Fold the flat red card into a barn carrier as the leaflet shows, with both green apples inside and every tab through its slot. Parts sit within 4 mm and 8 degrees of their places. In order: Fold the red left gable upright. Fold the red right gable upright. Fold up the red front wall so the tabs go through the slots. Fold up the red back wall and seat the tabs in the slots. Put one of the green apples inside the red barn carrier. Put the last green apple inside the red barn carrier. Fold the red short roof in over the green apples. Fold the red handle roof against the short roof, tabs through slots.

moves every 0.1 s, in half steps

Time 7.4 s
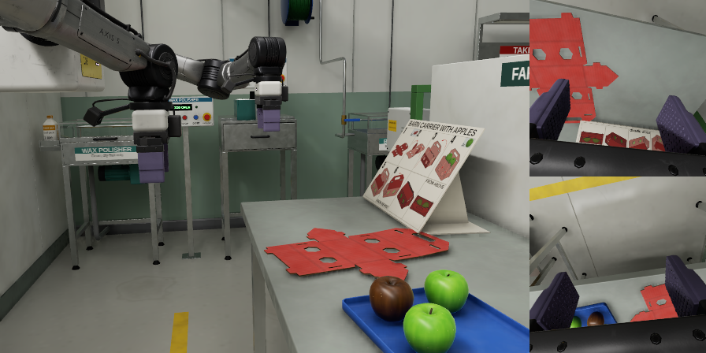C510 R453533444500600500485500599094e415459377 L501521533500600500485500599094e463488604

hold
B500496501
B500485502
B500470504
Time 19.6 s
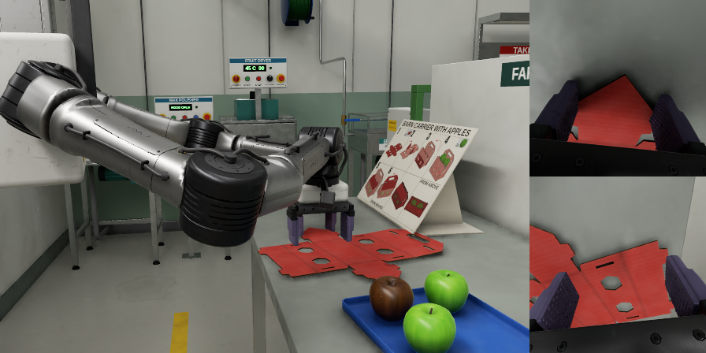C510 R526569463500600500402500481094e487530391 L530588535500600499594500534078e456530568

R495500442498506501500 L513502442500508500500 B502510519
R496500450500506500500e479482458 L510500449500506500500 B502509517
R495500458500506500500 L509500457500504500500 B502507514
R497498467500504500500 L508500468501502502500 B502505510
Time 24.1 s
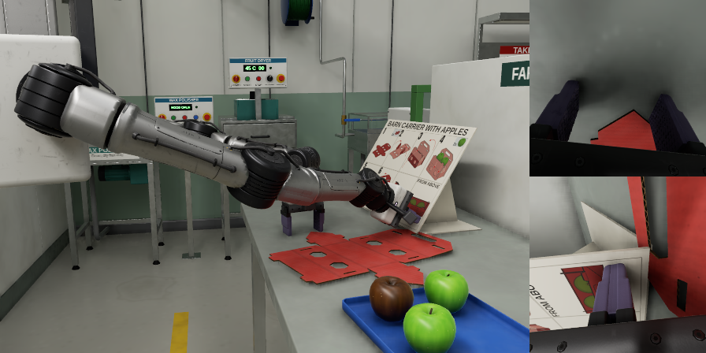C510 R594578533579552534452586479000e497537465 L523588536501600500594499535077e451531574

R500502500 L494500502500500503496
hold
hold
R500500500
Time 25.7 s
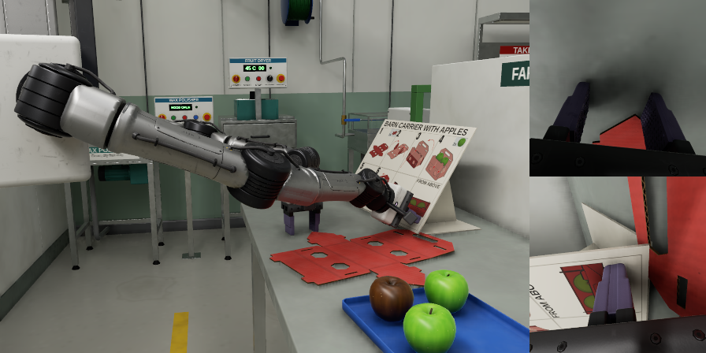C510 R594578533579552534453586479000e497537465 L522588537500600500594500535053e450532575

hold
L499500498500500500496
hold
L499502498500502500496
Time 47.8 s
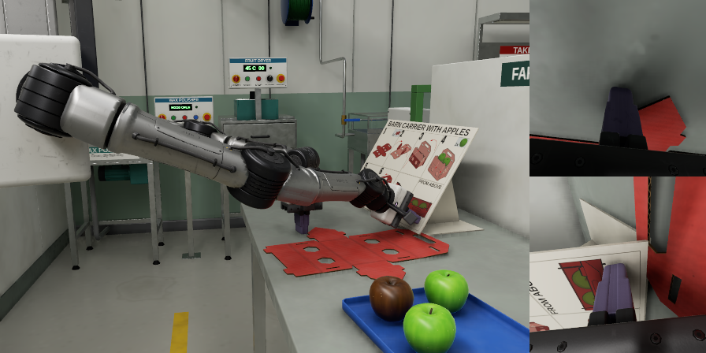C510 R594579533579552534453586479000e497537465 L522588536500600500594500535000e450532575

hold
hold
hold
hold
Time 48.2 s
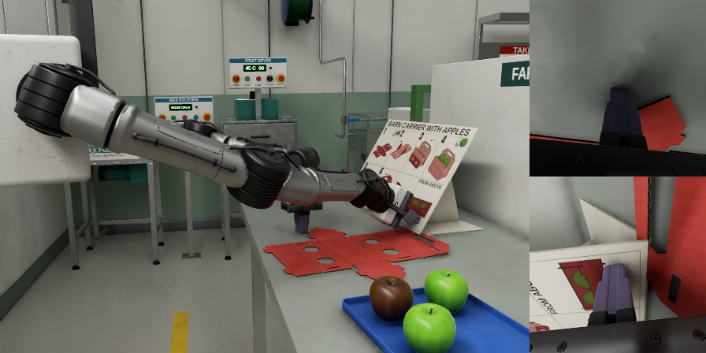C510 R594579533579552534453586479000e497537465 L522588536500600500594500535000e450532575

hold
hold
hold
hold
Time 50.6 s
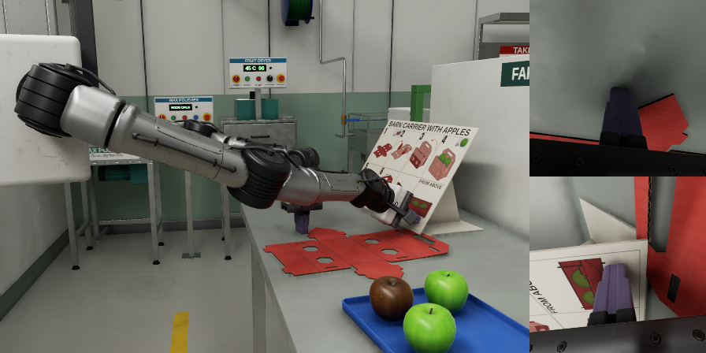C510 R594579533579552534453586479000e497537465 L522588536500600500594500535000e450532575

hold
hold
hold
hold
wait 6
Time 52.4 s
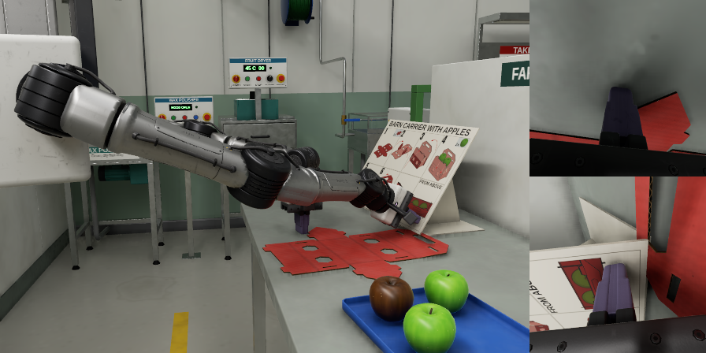C510 R594579533579552534453586479000e497537465 L522588536500600500594500535000e450532575

hold
hold
hold
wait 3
R494496499 L500494500
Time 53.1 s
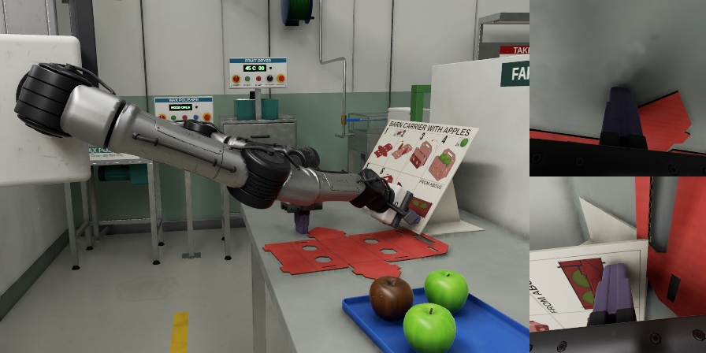C510 R594579533579552534453586479000e497537465 L522588536500600500594500535000e450532575

R488492494 L500486500500502500540
R483488485 L503482500500506500540
R481484476 L507484502500512500540
R484484464 L512490503500510500540
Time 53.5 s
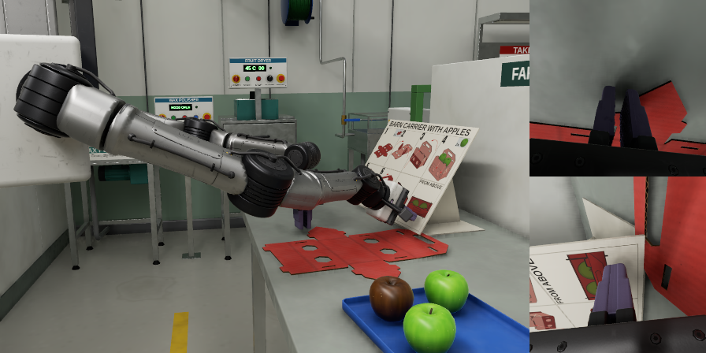C510 R590576529579552534453586479000e497539457 L523585537500600500596500529014e451530575

R491488456 L518496504500504500540
R496488452 L521500504500502500540
R498490456 L521500504500500500540
R498492466 L522500505500500500540
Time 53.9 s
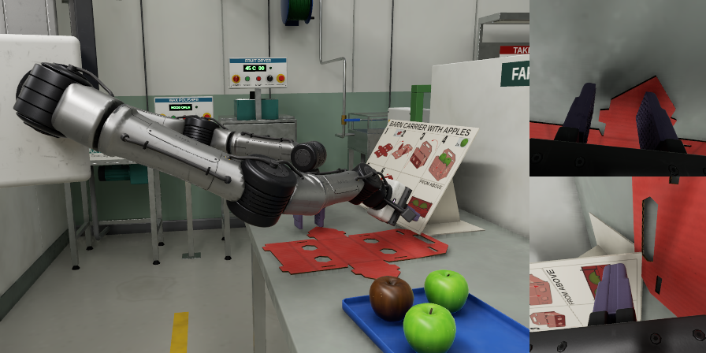C510 R589573520579552534453586479000e498540444 L527585538500600500596500528050e453528571

R498496478 L522500503500500500540
R499498488 L522502505500500500539
L521502504
L519502505
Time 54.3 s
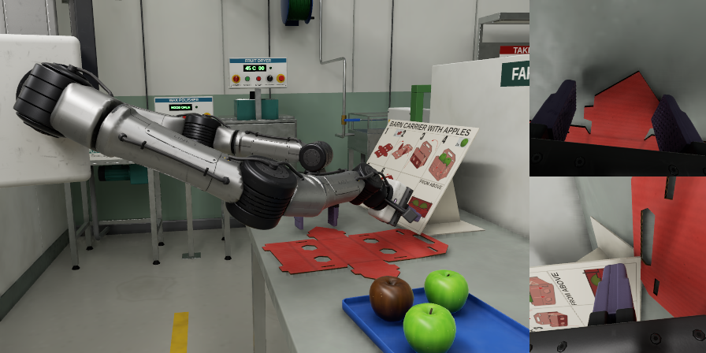C510 R589573517579552534453586479000e498540441 L532585539500600500596500528086e455526563

L518502504
L515502503
L508500501
L504498502502500499500
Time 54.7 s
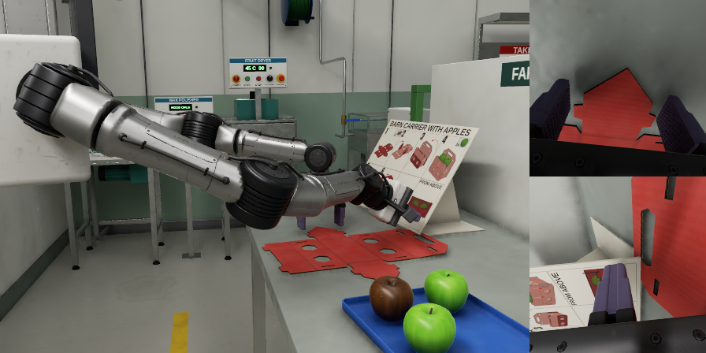C510 R589573517579552534453586479000e498540441 L534585539500600500596500528094e456525556

hold
hold
hold
hold
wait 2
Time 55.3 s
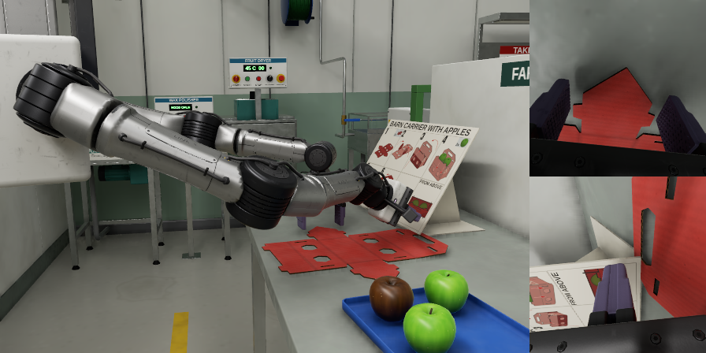C510 R589573517579552534453586479000e498540441 L535585539500600500596500528094e456524556

hold
hold
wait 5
L501508502
L502514503500502500500
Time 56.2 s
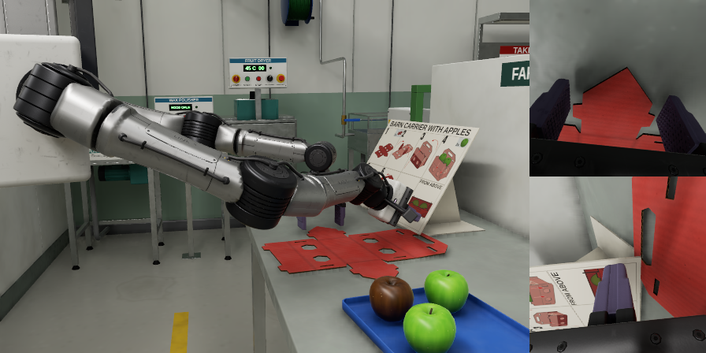C510 R589573518579552534453586479000e498540441 L535586540500600500596500528094e456525556

L501516502
L501514502500502500500
hold
hold
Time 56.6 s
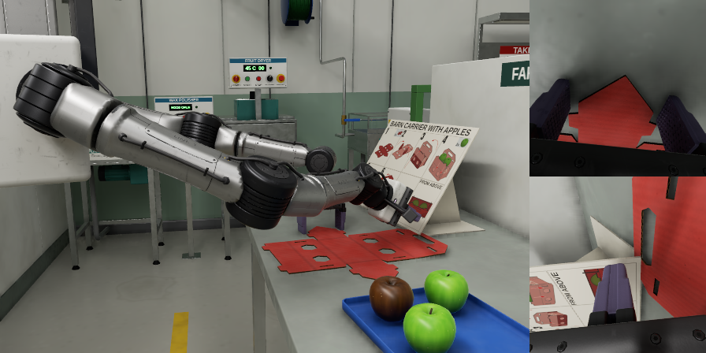C510 R589573517579552534453586479000e498540441 L535588540500600500596500527094e456525552

hold
L500500500500500500496
hold
L500500500
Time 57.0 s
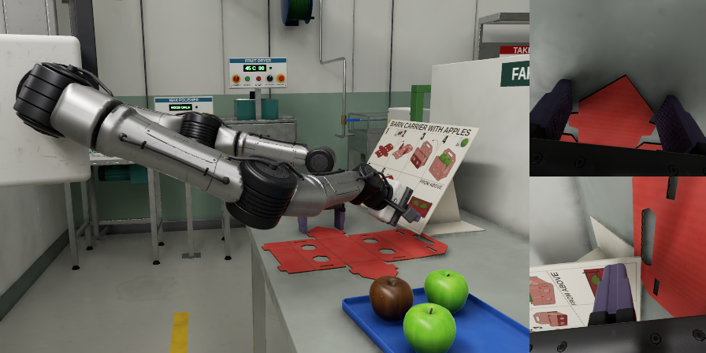C510 R589573517579552534453586479000e498540441 L535588540500600500596500527090e456525552

L500500500500500500496
hold
L500500500500500500496
hold
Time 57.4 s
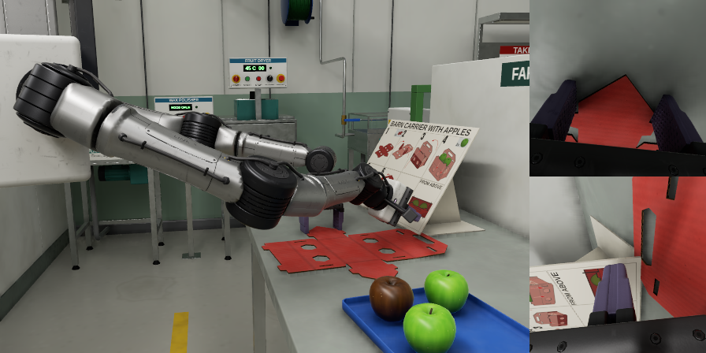C510 R589573517579552534453586479000e498540441 L535588540500600500596500527082e456525552

L500500500500500500496
hold
L500500500500500500496
hold
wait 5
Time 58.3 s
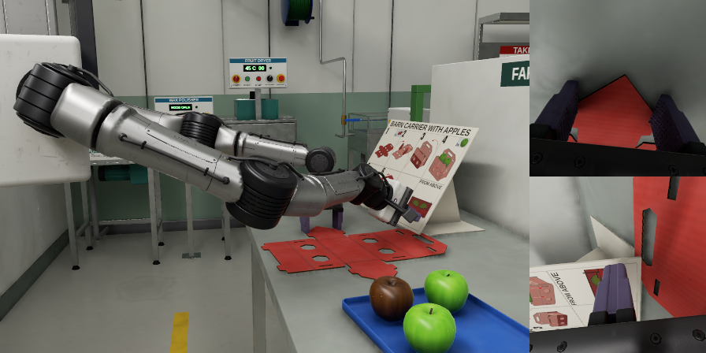C510 R589573517579552534453586479000e498540441 L535588540500600500596500527078e456525552

hold
hold
L500500500500500500506
hold
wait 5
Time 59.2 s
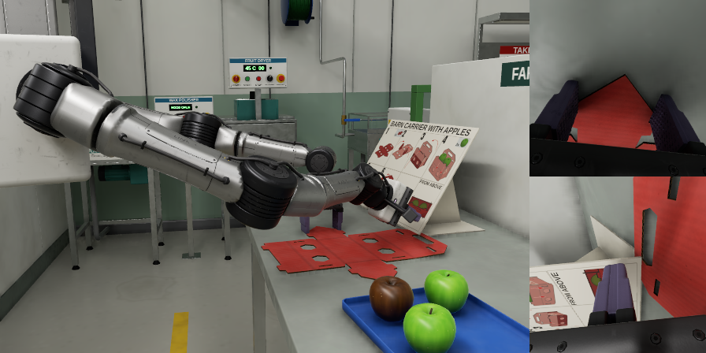C510 R589573517579552534453586479000e498540441 L535588540500600500596500527078e456525552

hold
hold
hold
hold
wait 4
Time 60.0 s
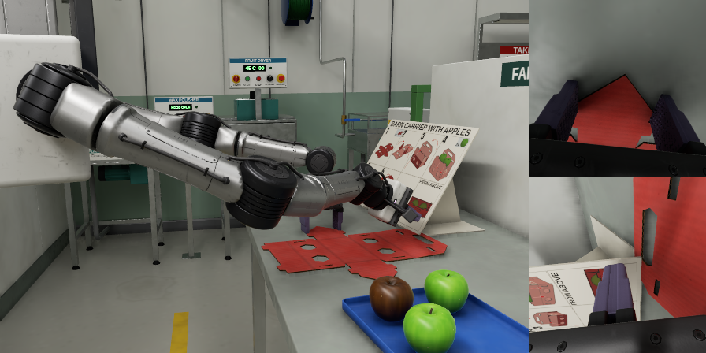C510 R589573517579552534453586479000e498540441 L535588540500600500596500527078e456525552

hold
hold
hold
hold
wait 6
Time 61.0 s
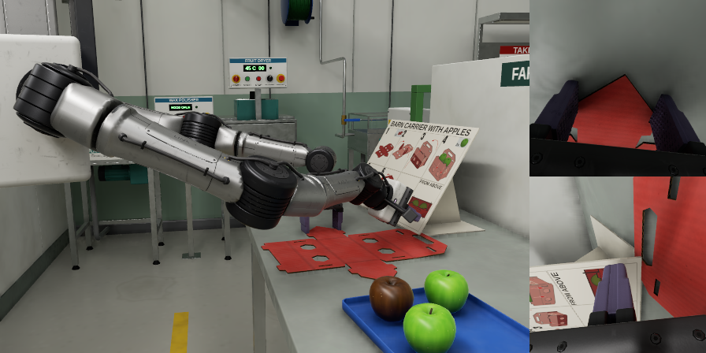C510 R589573517579552534453586479000e498540441 L535588540500600500596500527078e456525552

hold
hold
hold
hold
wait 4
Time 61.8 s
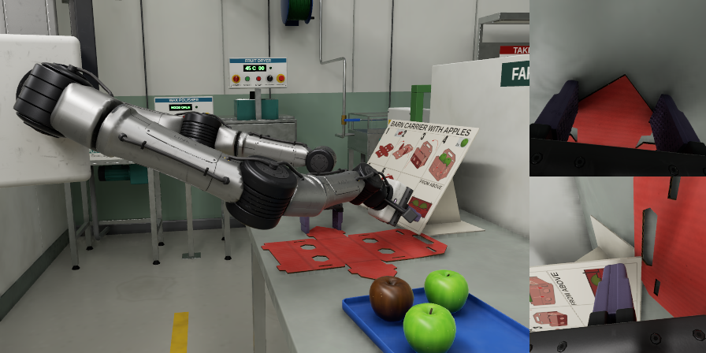C510 R589573517579552534453586479000e498540441 L535588540500600500596500527078e456525552

hold
hold
hold
hold
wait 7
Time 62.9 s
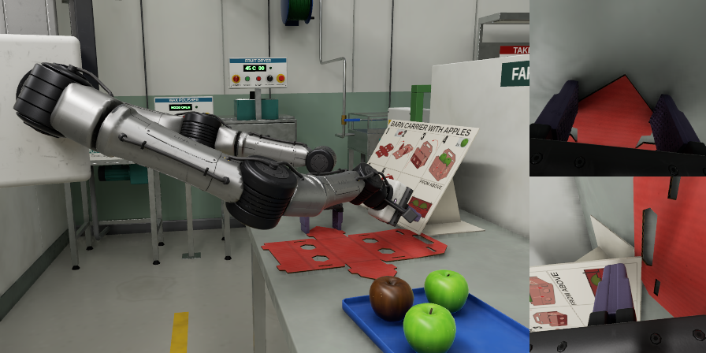C510 R589573517579552534453586479000e498540441 L535588540500600500596500527078e456525552

hold
hold
R500500500492496499535 L500500503
R497500500480494498500 L501500504499502498500
R498500497468488498500 L501500507500504500500
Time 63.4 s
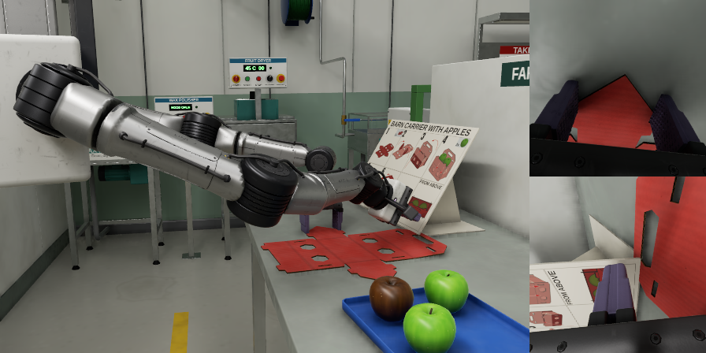C510 R588573517578553532454584473000e499539441 L535588540500600500596500526078e456525553

R495504497459484497500 L499500508500504500500
R495502494453482496500 L499500508500506500500
R493504495451482496500 L499500511500506500500
R495502497451482496500 L500498510500506500500
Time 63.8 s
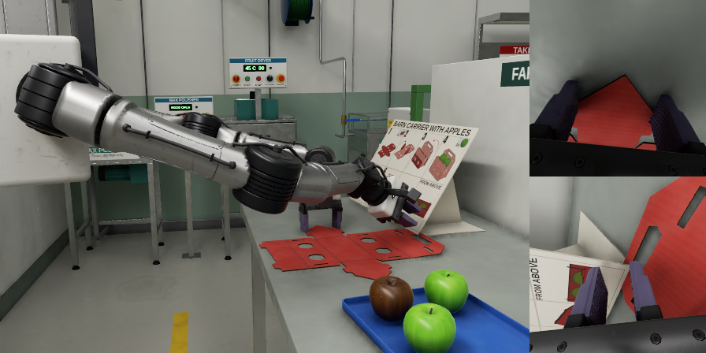C510 R587574516577560523462571441031e501534443 L535588542500600500597500523078e456525555

R495502497453482496500 L500498510500506500500
R495500497453482496500 L499500511500506500500
R495500494451482496500 L499500511500506500500
R495502494451482496500 L499500511499506498500
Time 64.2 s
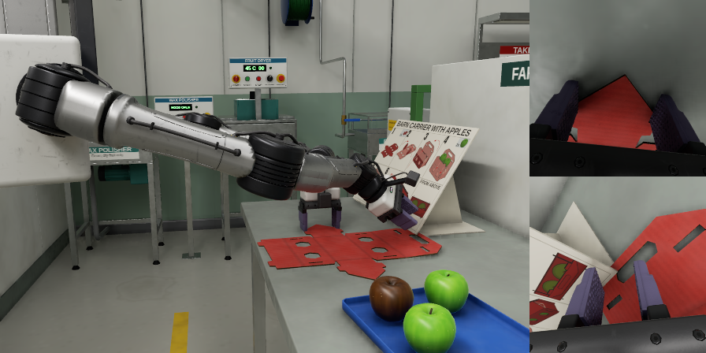C510 R586574516576563513472550418035e502529446 L535588544500600500598500520078e455526557

R498504494453484496500 L500500510500506500500
R506512498462486497500 L501500507500504500500
R514518499472490497500 L502500506500504500500
R516520498486494498500 L501500507
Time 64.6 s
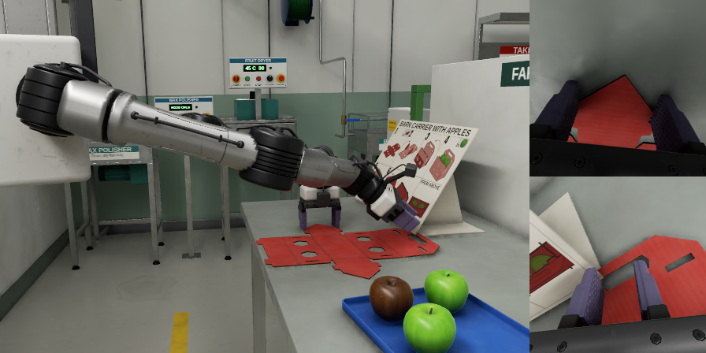C510 R587576515577563502484523404035e503527451 L535588546500600500599500517078e455526558

R513516500 L499500506500504500500
R506510498 L500500503
R501504502500500500500
R500500500
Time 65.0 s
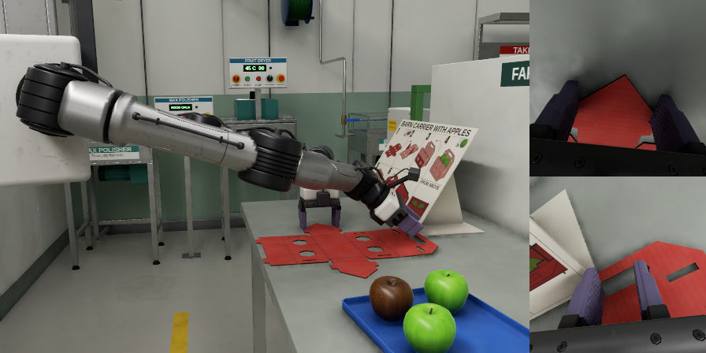C510 R589578514578563501486519403035e502528453 L535588547500600500599500515078e455526559

hold
R502500499
R506504501
R510508500
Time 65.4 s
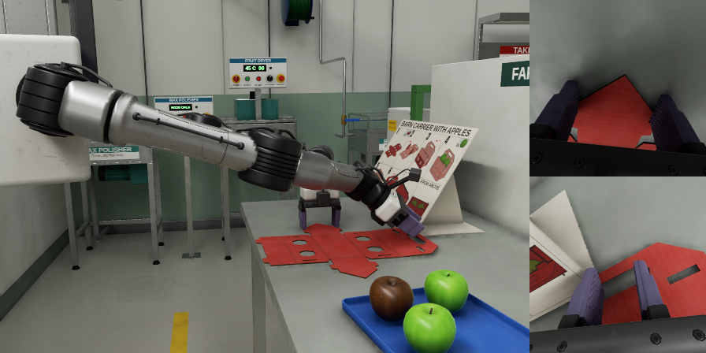C510 R590579514578563501486519403035e502528454 L535588547500600500599500515078e455526559

R513510500
R517512499
R518514501
R517514499
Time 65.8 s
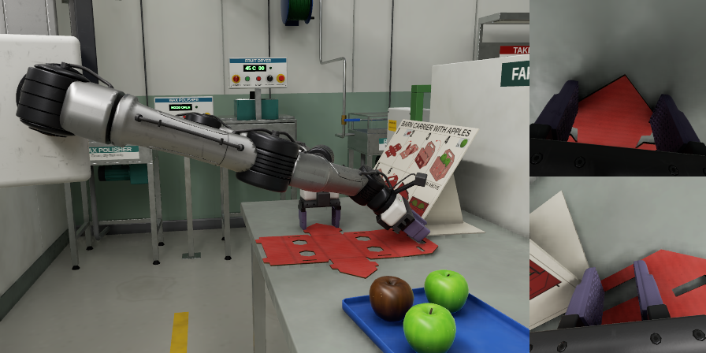C510 R593582514578563501486519403035e501530459 L535588547500600500599500515078e455526559

R513510500
R509506498499500498509
hold
hold
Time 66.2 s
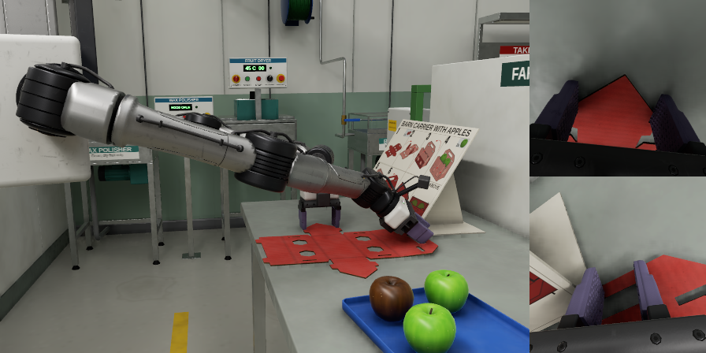C510 R595583514578563501486519403038e500530462 L535588547500600500599500515078e455526559

hold
hold
hold
R502500499500500500506
hold
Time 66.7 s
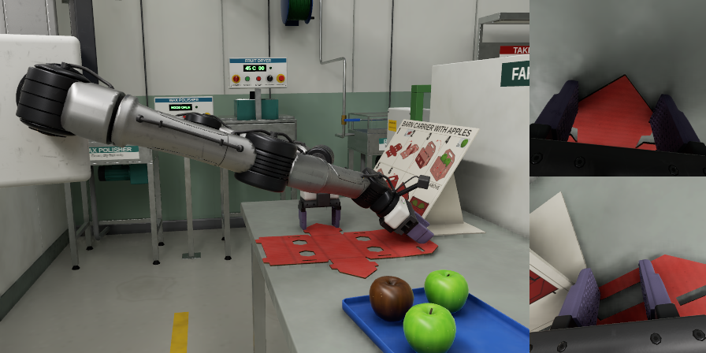C510 R595583514578563501486519403045e500530462 L535588547500600500599500515078e455526559

hold
hold
R502502499500500500509
R502502496498498501500 L499500498
R502502493498498501511 L499500496
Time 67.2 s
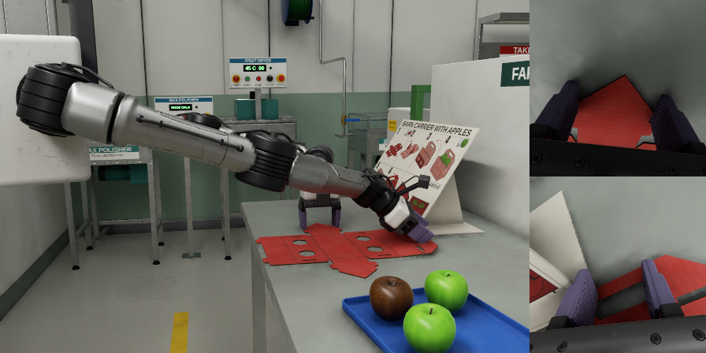C510 R595583515578563502487518403049e500530462 L535588547500600500599500515078e455526559

R503502490497496500500 L501500492
R501502489496494498511 L500500487
R501502489494494499500 L502500486
R501502492494494499500 L502500486
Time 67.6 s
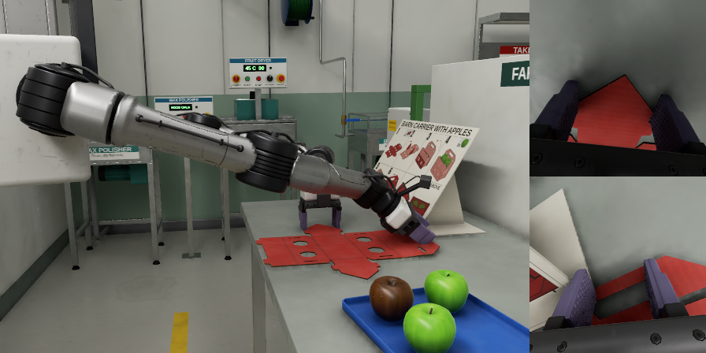C510 R595583513578563502489517402054e501530460 L535588545500600500599500516078e456525557

L501500489
R499502498 L503500490
hold
L501500494
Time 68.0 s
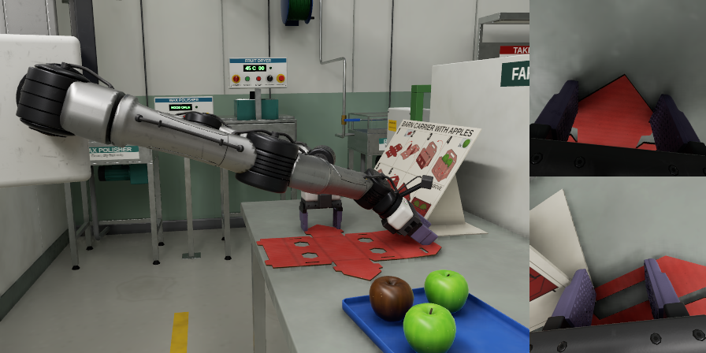C510 R596583512578563503490517402054e501530459 L535588544500600500599500516078e456525554

hold
hold
hold
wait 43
R497502502498496501500
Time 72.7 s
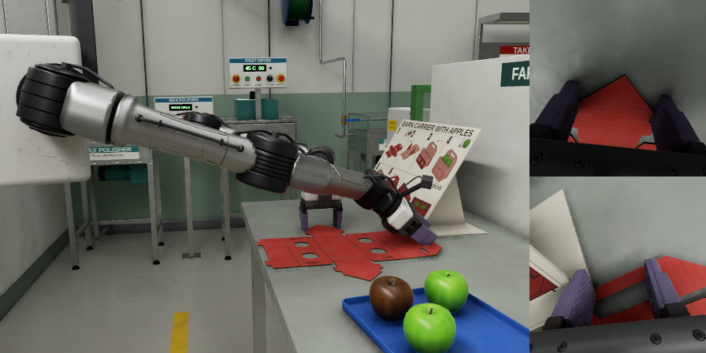C510 R596583512578562502490516402055e501530459 L535588544500600500599500516078e456525554

R497502502498496501515
hold
R497502502
hold
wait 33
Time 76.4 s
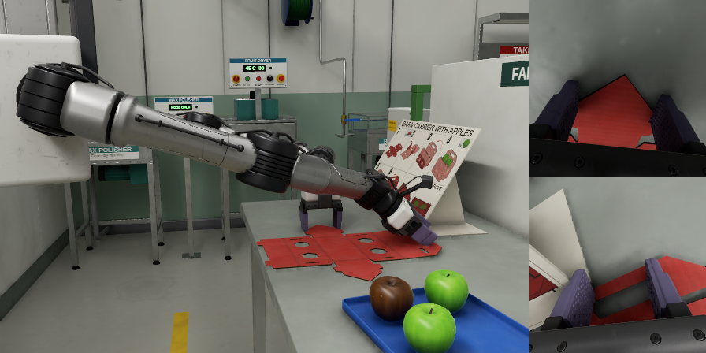C510 R596583512578563503491516402057e501530459 L535588544500600500599500516078e456525554

hold
hold
hold
hold
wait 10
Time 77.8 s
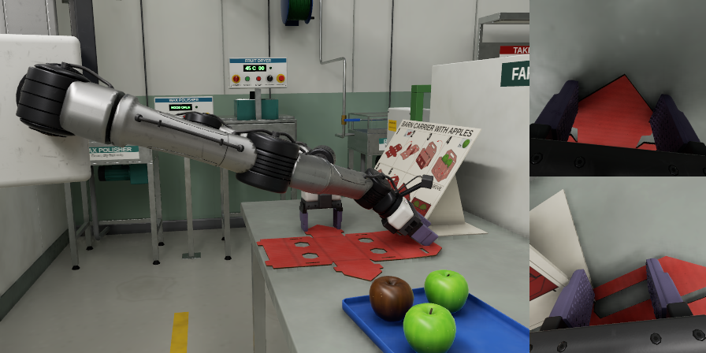C510 R596582512578562503491517402058e501530459 L535588544500600501599500516078e456525554

hold
hold
hold
hold
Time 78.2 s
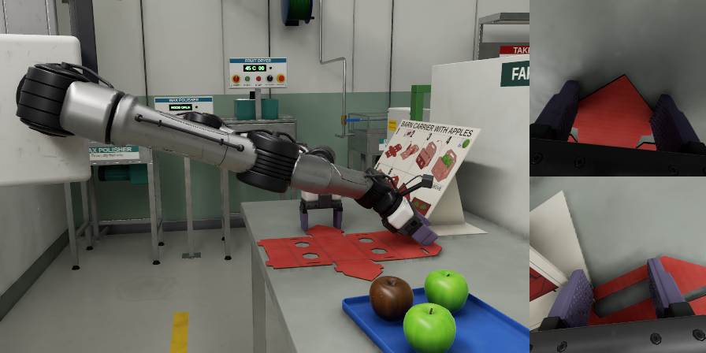C510 R596582512578562503491517402060e501530458 L535588543500600501599500516078e456525554

hold
hold
hold
hold
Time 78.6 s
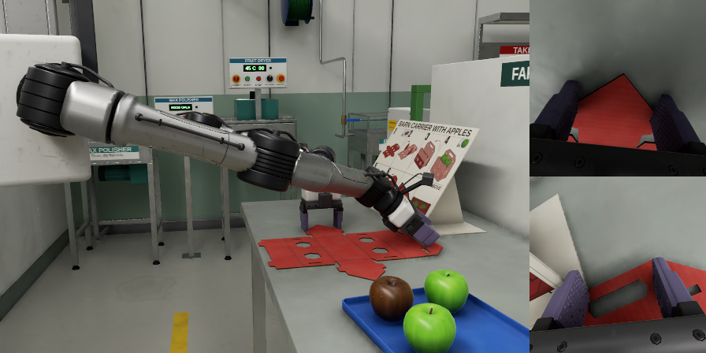C510 R596581511578562502491514401069e501529458 L535588544500600501599500517078e456525554

hold
hold
hold
hold
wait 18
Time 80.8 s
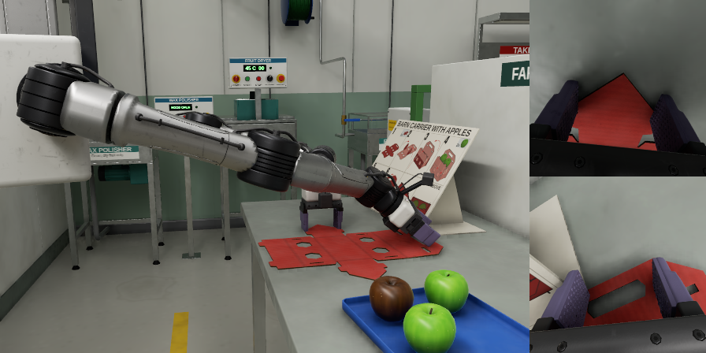C510 R596581511578562502491514401069e501529458 L535588544500600501599500517078e456525554

hold
hold
hold
hold
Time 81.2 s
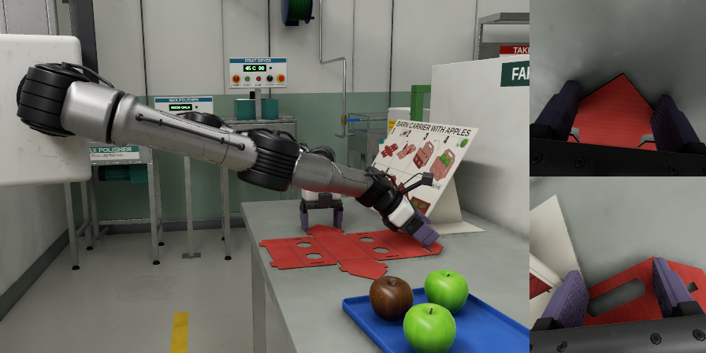C510 R596581512578562502492514401069e501529459 L535588544500600501599500517078e456525554

hold
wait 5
L498500497
hold
hold
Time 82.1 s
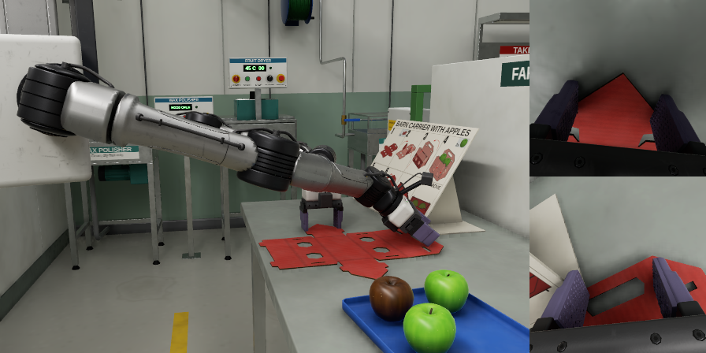C510 R596581512578562502492514401069e501529459 L535588544500600501599500517078e456525554

hold
hold
hold
hold
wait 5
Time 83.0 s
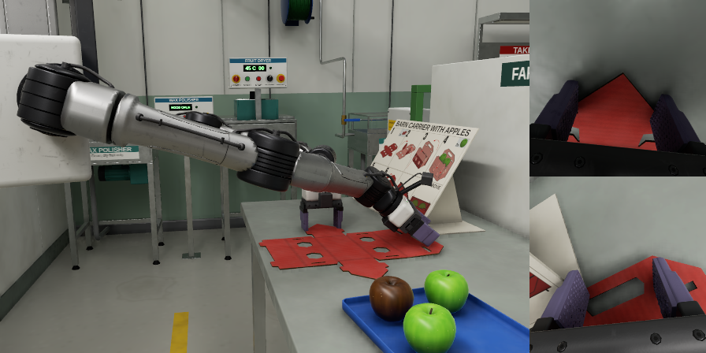C510 R596581512578562502492514401069e501529459 L535588544500600501599500517078e456525554

hold
hold
hold
hold
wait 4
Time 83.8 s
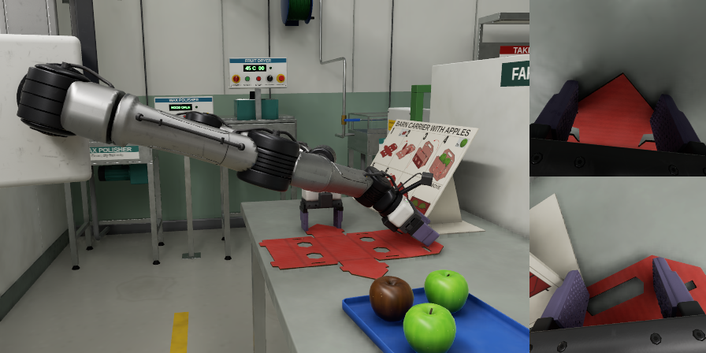C510 R596581512578562502492514401069e501529459 L535588544500600501599500517078e456525554

hold
hold
hold
hold
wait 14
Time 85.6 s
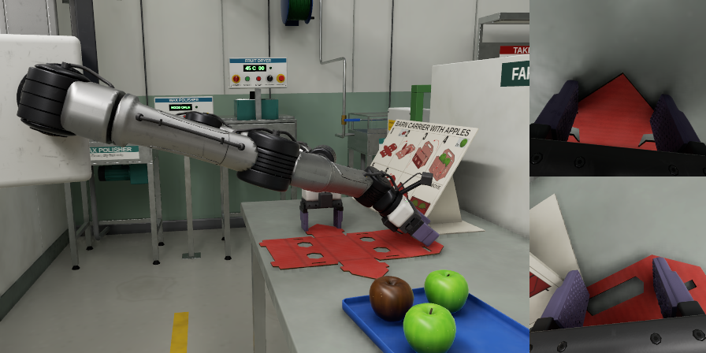C510 R596581512578562502492514401069e501529459 L535588544500600501599500517078e456525554

hold
hold
hold
hold
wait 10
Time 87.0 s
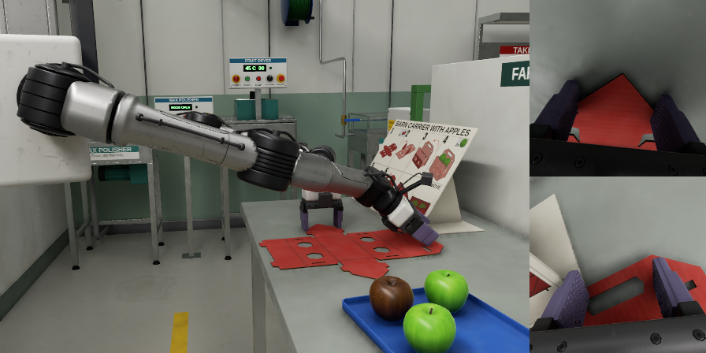C510 R596581512578562502492514401069e501529459 L535588544500600501599500517078e456525554

hold
hold
hold
hold
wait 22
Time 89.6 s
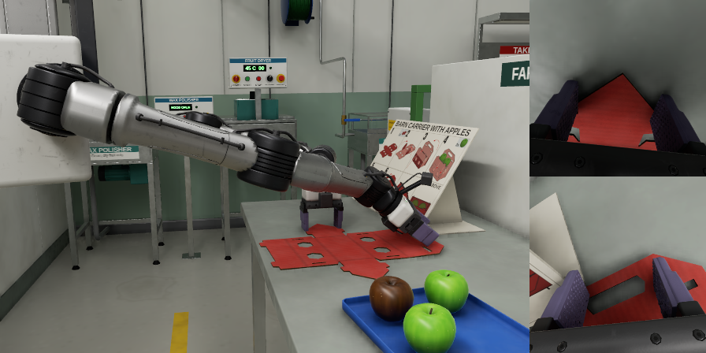C510 R596581513578562503492514401069e501529459 L536588544500600501599500516078e456525554

hold
hold
hold
hold
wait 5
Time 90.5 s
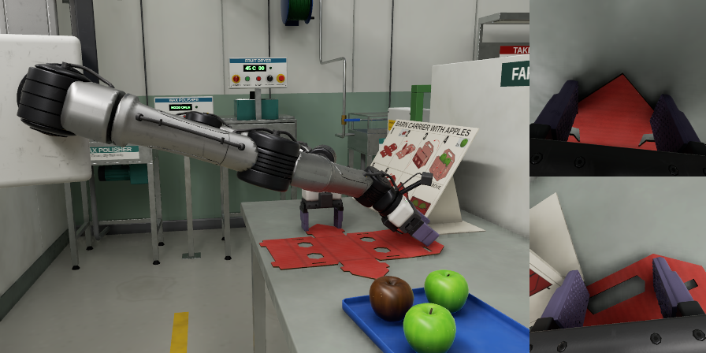C510 R596581513578562503492514401069e501529459 L536588544500600501599500516078e456525554

hold
hold
hold
hold
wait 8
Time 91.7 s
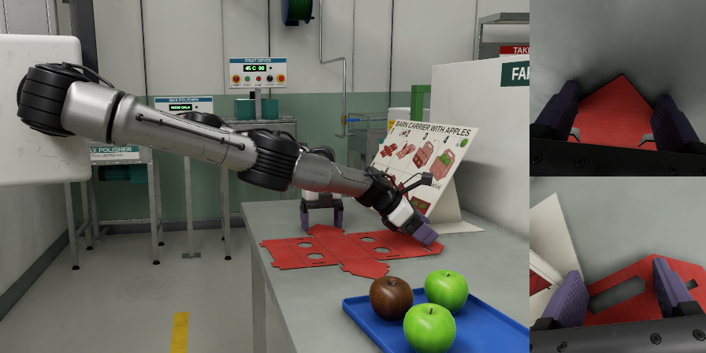C510 R596581513578562503492514401069e501529459 L536588543500600501599500516078e456525554

hold
hold
hold
hold
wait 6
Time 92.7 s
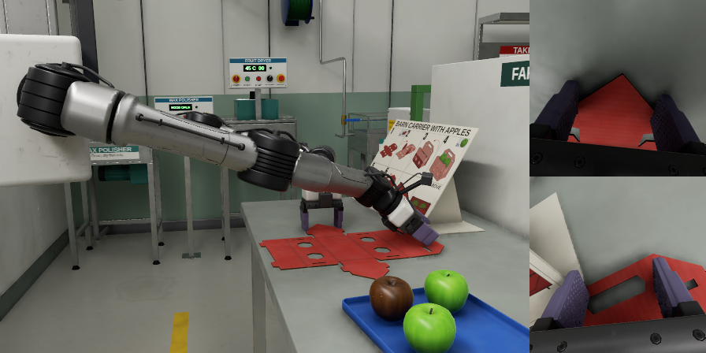C510 R596581513578562503493514401069e501529459 L536588543500600501599500516078e456525554

hold
hold
hold
hold
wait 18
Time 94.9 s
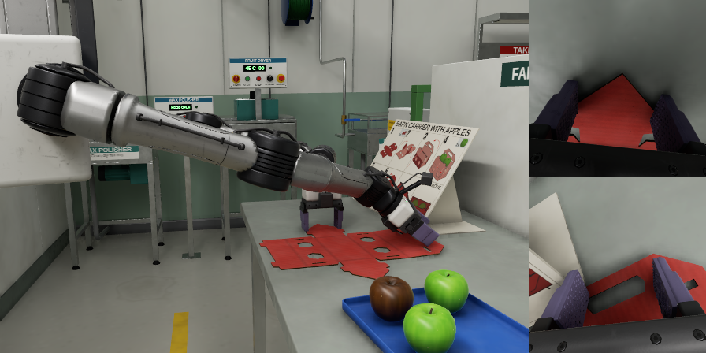C510 R596581513578562503493514401069e501529459 L536588543500600501599500516078e456525554

hold
hold
hold
hold
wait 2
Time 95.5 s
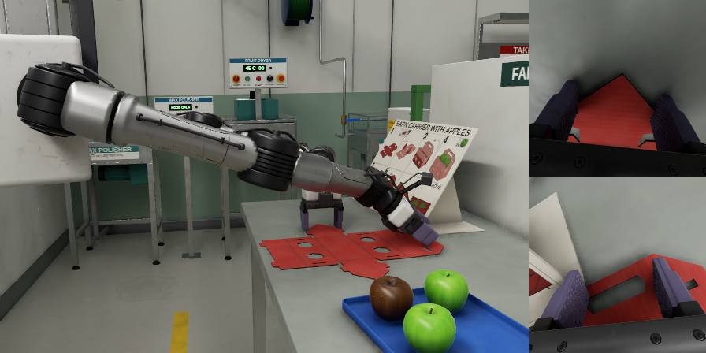C510 R596581513578562503493514401069e501530459 L536588543500600501599500516078e456525554

hold
hold
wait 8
R497508500
R496500498
